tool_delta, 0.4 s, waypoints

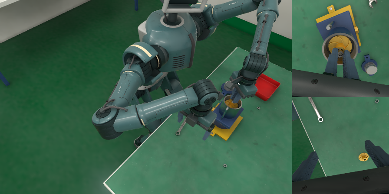R 174 680 379, 0 100 0, 74 0 -67, 100. L 387 721 545, 0 100 0, -25 0 97, 12. Base. Camera 912, 0 79 61, 100 0 0

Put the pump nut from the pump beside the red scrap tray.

R503500500 L485507480500500513488 B500500500
